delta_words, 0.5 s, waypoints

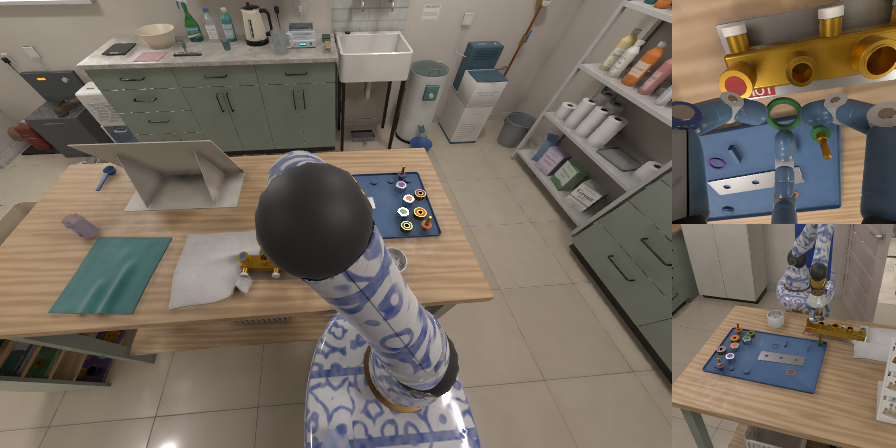R -57 620 375, 0 100 1, -78 -1 63, 25, tips 0 -24 133, 20 12 132, -12 8 132. Base. Head -4 54. Camera 1588, 0 81 59, 100 0 0

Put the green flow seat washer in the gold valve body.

R left 18 down 1 near 30 tipnear 1 ccw 9 close 15t500505498i495494497m503498498 B500500500
